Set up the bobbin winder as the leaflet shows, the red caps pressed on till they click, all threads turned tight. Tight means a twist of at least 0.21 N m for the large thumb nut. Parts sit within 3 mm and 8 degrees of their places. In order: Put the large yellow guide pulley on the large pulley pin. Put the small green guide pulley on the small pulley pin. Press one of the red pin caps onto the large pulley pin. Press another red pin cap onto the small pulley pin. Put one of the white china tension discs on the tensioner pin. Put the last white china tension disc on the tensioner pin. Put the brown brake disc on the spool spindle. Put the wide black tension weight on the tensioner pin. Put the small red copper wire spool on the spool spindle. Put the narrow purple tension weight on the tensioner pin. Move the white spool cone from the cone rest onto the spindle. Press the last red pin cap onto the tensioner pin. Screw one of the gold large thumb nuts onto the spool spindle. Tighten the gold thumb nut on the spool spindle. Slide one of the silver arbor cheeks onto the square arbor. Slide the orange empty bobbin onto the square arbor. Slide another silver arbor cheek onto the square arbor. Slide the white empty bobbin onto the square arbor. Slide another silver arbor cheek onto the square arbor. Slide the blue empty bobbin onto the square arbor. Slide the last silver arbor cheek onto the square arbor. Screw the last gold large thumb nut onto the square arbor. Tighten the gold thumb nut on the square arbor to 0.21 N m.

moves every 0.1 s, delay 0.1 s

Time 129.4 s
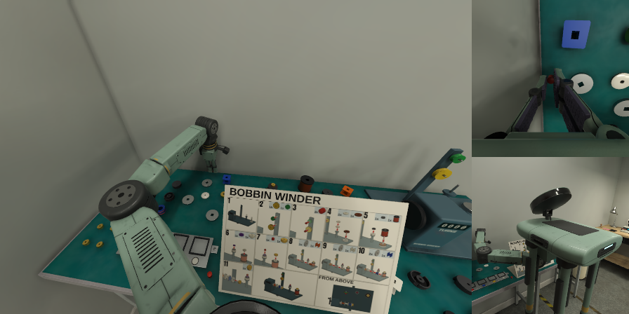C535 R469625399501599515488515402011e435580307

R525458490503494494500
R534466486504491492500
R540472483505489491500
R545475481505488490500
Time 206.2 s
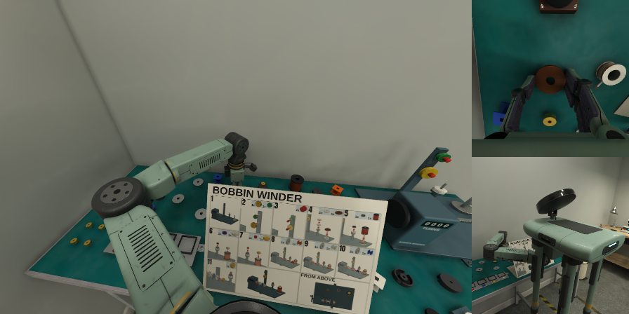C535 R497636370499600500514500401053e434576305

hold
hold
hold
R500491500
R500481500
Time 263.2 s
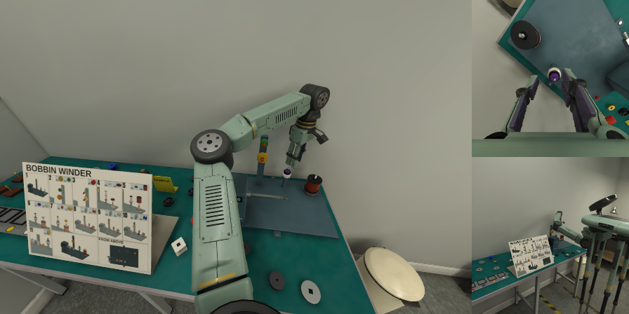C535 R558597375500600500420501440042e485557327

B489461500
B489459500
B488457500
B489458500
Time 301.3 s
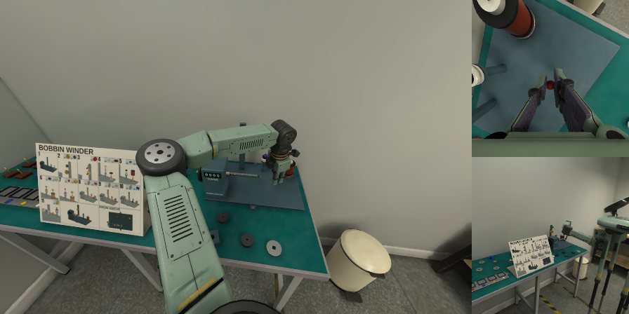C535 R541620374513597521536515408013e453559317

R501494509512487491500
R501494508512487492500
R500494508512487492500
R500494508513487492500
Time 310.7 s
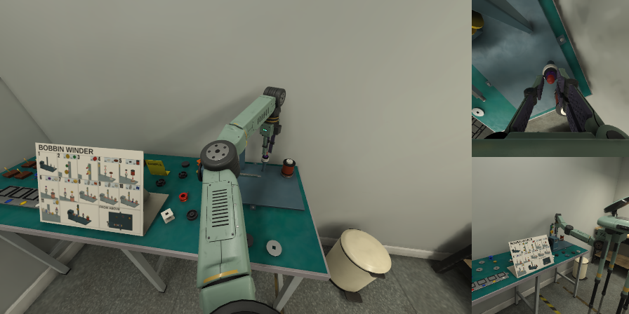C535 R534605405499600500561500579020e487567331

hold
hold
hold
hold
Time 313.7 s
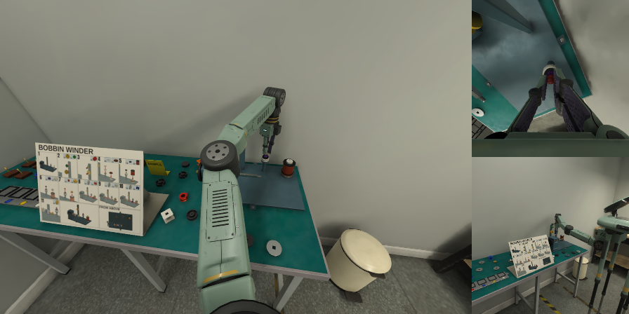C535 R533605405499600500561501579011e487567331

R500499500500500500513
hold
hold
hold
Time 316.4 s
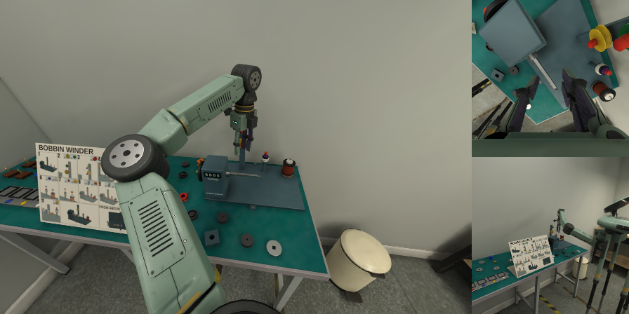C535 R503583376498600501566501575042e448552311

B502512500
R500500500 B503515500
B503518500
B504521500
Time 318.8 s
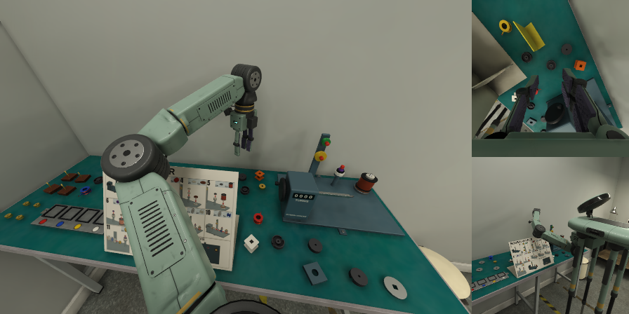C535 R503583376498600501566501575042e448552311

B508547500
B508545500
B508544500
B508543500
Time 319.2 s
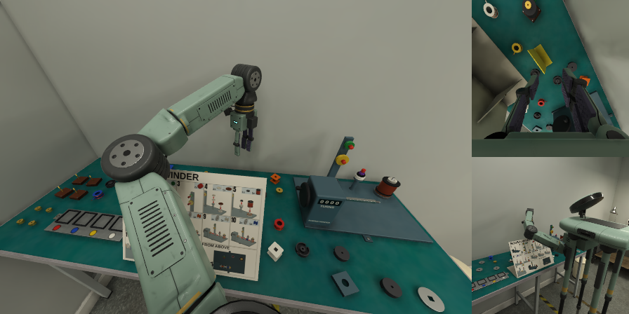C535 R503583376498600501566501575042e446552311

B507541500
B507540500
B507538499
B507535499
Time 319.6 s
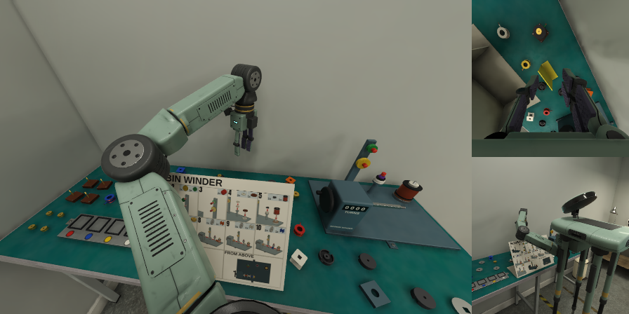C535 R503583376498600501566501575042e446552311

B506532500
B505530500
B505528500
B505525500
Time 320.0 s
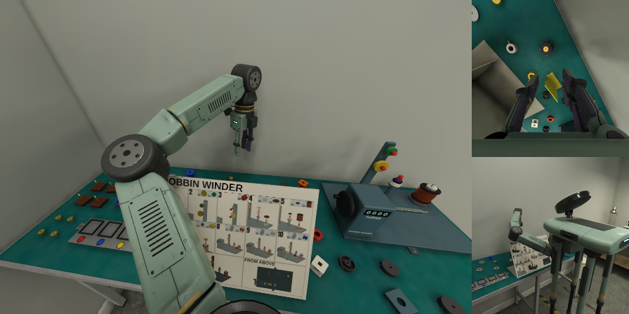C535 R503583376498600501566501575042e448552311

B504523500
B503520500
B503517500
B503514500
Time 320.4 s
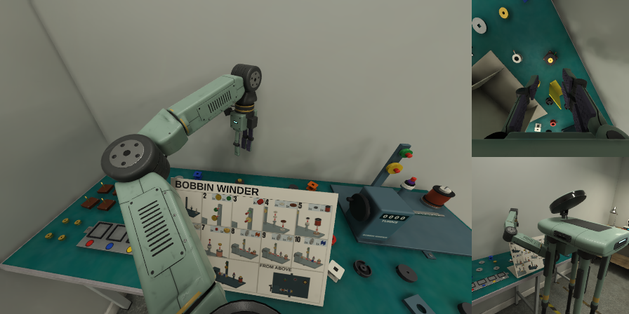C535 R503583376498600501566501575042e448552311

B502511500
B501507500
B501504500
hold
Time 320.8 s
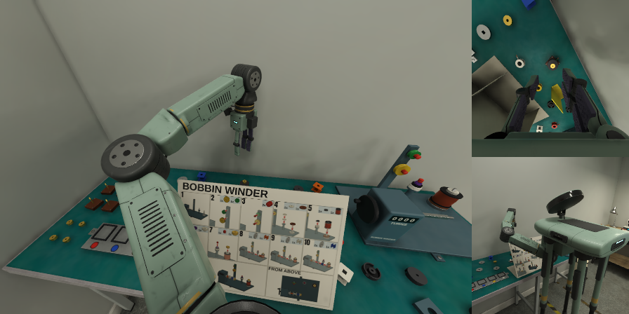C535 R503583376498600501566501575042e448552311

hold
hold
R494504499
R486510498500499500500
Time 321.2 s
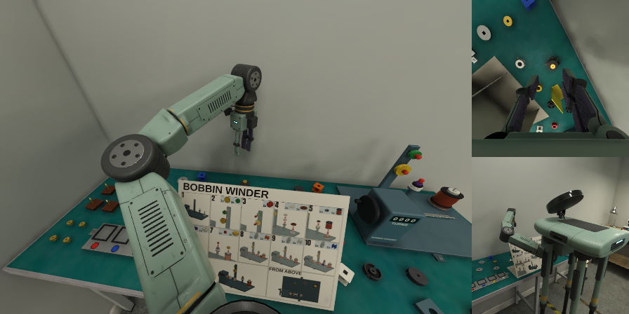C535 R503583376498600501566501575042e448552311

R475517497
R467521496500499499500
R461526495500498499500e473505477
R458528494e473503474
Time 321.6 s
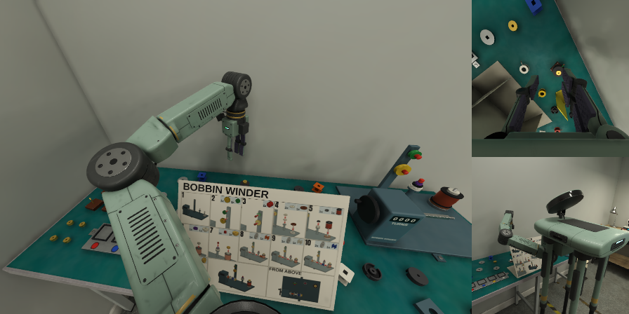C535 R492591374498600501565500576042e438556304

R457528494500498500500
R457528495500498499500
R458529495499498499500
R458529495499498500500
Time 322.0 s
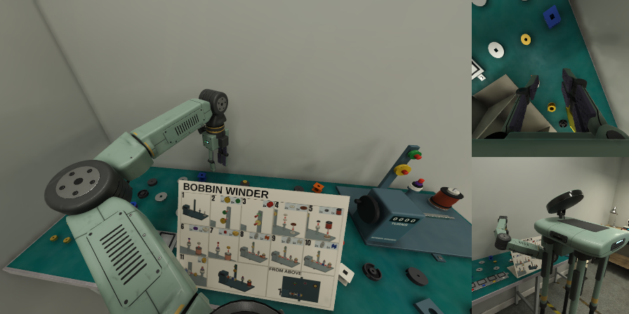C535 R477601372499600501563500578042e431559297

R459528495500498500500
R461529495500498500500
R467533496
R477533498500499500500
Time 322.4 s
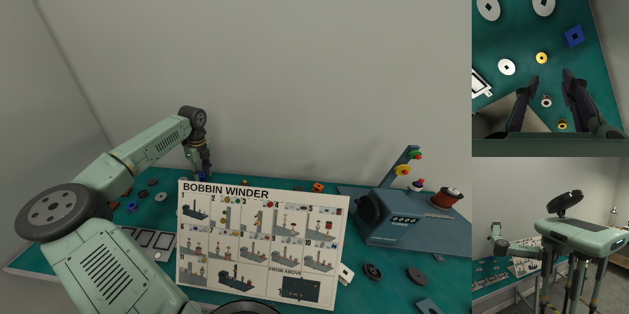C535 R459613370500600500560500580042e423566288

R488527499
R495519499
R499510500
hold
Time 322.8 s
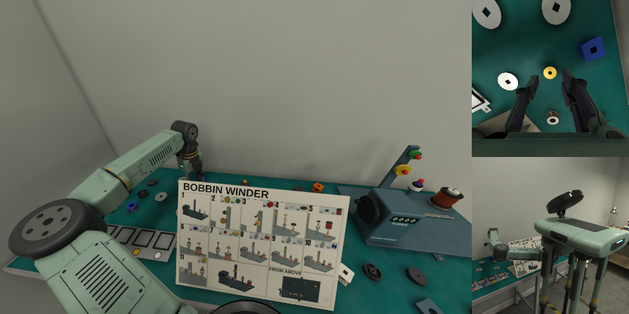C535 R453625369500600500560500580042e420572286

hold
hold
R500506500
R501512500
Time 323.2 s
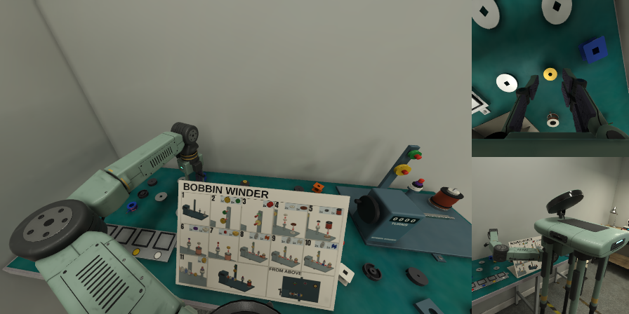C535 R453626370500600500560500580042e420572286

R501517499
R500518499
R500516500500500499500
R500511500
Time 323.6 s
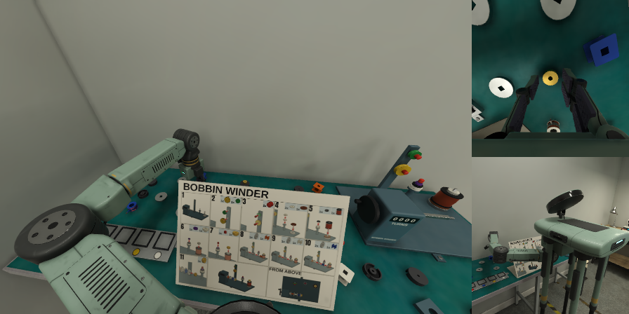C535 R453633369500600500560500580042e420575286

R500505500
hold
hold
R500500500500500500478
hold
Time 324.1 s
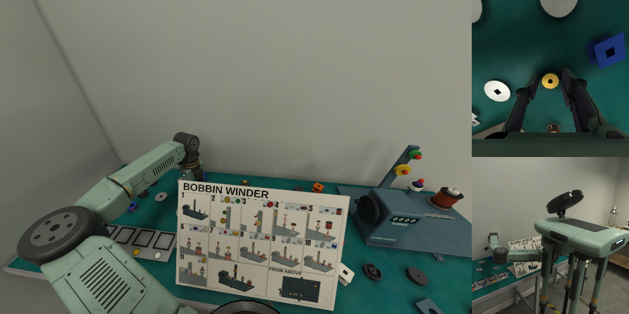C535 R453635369501600500560500580042e419576285

hold
hold
hold
hold
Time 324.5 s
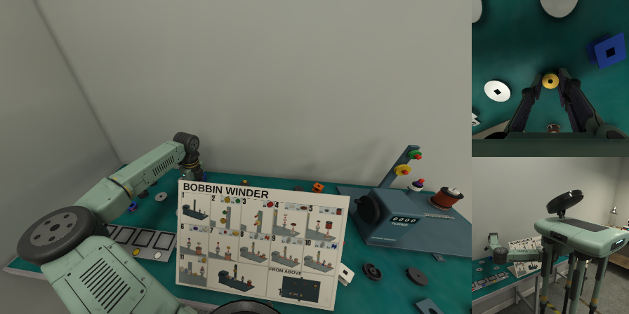C535 R453635369501600500560500580028e419576285

hold
hold
R500500500500500500490
hold
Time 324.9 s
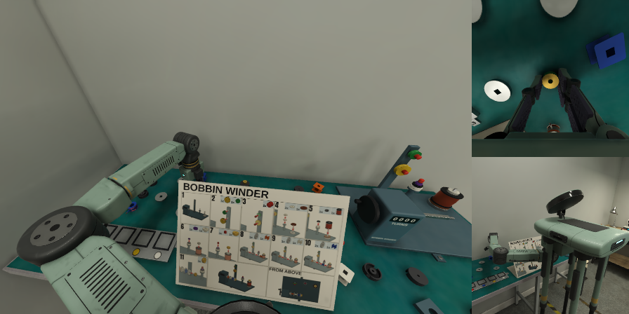C535 R453635369500600500560500580028e419576285

hold
hold
hold
R500490500
R500478500
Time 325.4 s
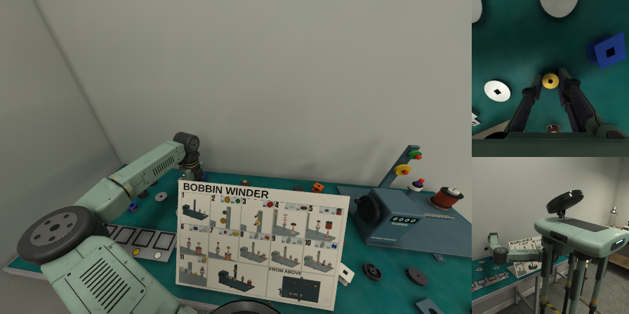C535 R453635369501600500560500580028e419576285

R502464500
R507455498500502500500
R520453495500505500500e506480504
R533459491500508499500
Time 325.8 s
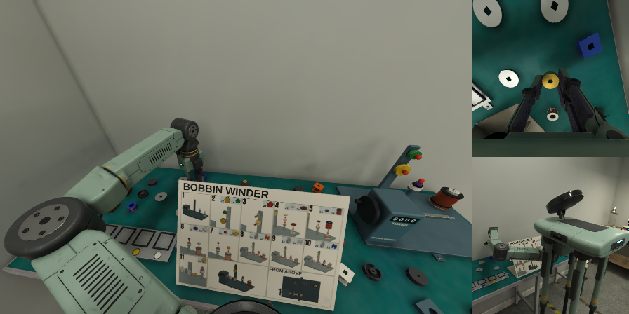C535 R455619369500600501561499579028e420570285

R544467488499510499500
R549472487499511499500
R552476486499511499500
R552476486500511498500
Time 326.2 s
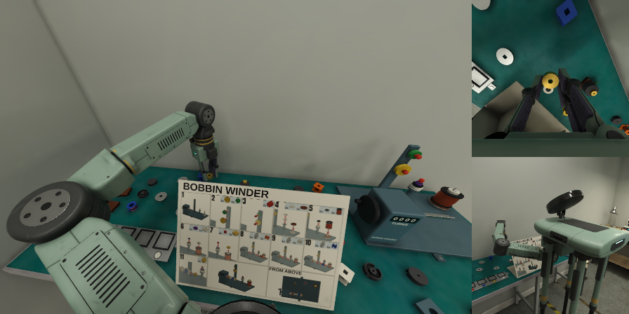C535 R476604363501600500573499568028e425561290

R550477487500511498500
R550477487499511498500
R550477486499511498500
R551476486500512498500e521489520
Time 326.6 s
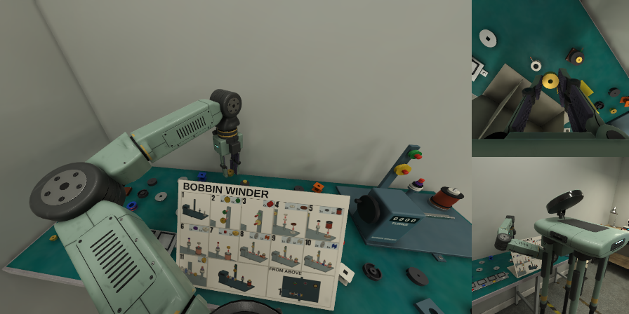C535 R497594357504600499583497556028e432555297

R550476486500512498500e523489521
R551476487500511498500e526487521
R549477487500510499500e527487520
R544479488500510499500e526488517
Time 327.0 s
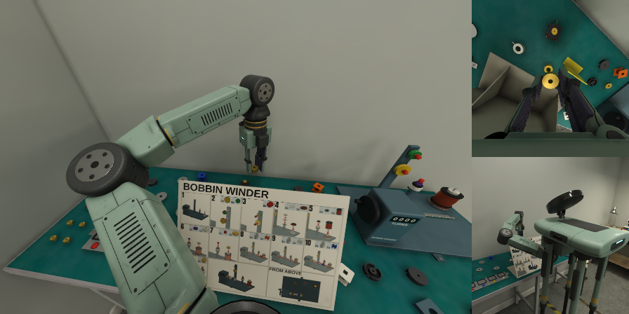C535 R515586352505600499590496543028e439552303

R534484490499508499500
R523489494499505499500
R511495498500502499500
hold
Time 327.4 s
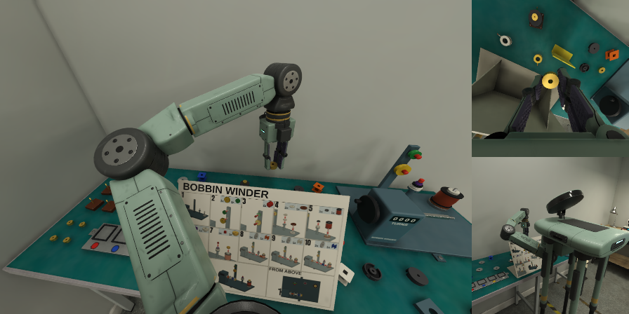C535 R528580349506600497594496534028e449547309

hold
hold
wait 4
B500499500
B500496500
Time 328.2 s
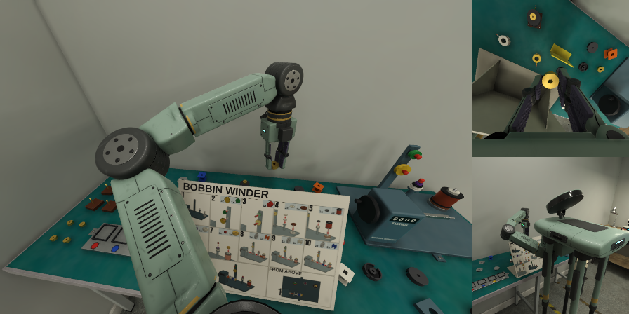C535 R528580349506600498594495534028e449547309

R500500500 B500492500
B500488500
B500483500
B500479500
